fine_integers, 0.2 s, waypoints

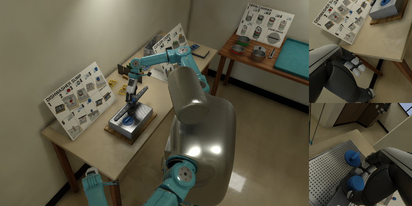R 447 -343 146, 0 0 -100, 11 99 0, 38, tips 15 20 124, 24 73 125, 6 73 125. L 418 239 168, 0 0 -100, -64 77 0, 42, tips 15 -19 125, 24 -76 125, 6 -75 125. Base. Camera 62 694 1241, 16 -68 -71, -96 -26 4
44749,-34311,14631,1677,31365,-17,3760,1512,2043,12400,2350,7322,12534,619,7284,12533,41803,23925,16820,10654,-29546,-69,4183,1495,-1864,12482,2372,-7559,12530,618,-7536,12538,0,0,0

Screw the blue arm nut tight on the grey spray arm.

44750,-34311,14631,-5421,30936,-15,3770,1492,2022,12399,2350,7330,12533,619,7291,12529,41821,23949,16798,10650,-29541,-68,4212,1487,-1876,12482,2382,-7641,12526,615,-7542,12535,7,-17,-1
